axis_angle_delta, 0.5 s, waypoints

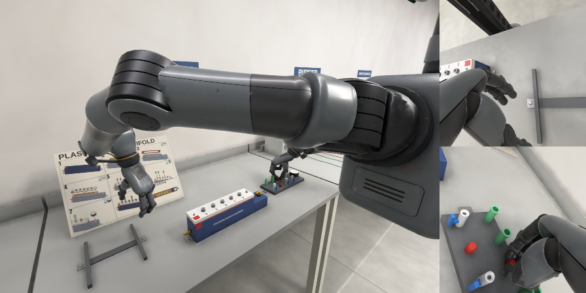R 579 -163 33, 1 -1 -100, 73 68 0, 3, tips 17 37 123, 25 58 124, 6 57 124, -13 40 65. L 527 515 133, 37 23 -90, 67 60 44, 72, tips 17 -2 124, 28 -91 125, 6 -91 125, -13 -41 67. Base. Camera -87 522 491, 84 -44 -30, -47 -88 -2

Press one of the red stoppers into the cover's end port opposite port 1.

right position: -1.0 3.1 6.3; rotation: 0.20 -0.98 0.00 9.5; gripper: 0.0; thumb: 0.2 1.8 -0.7; index: -0.1 -0.9 -0.4; middle: 0.0 -0.9 -0.4; ring: 0.0 0.0 -0.5
left position: 0.0 0.0 0.0; gripper: 7.2; thumb: 0.0 0.0 0.0; index: 0.0 0.0 0.0; middle: 0.0 0.0 0.0; ring: 0.0 0.0 0.0
base: 0.0 0.0 0.0
